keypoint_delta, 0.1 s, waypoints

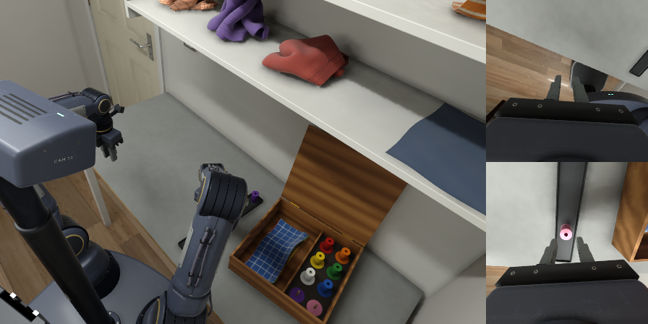R -23 935 650, 0 100 -1, 81 -1 -59, 38. L -383 793 782, 0 100 0, 88 0 -48, 23. Base. Camera 1835, 7 70 71, 99 -10 0

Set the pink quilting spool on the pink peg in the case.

R496520502496500503504500497 L501500500 B500500501
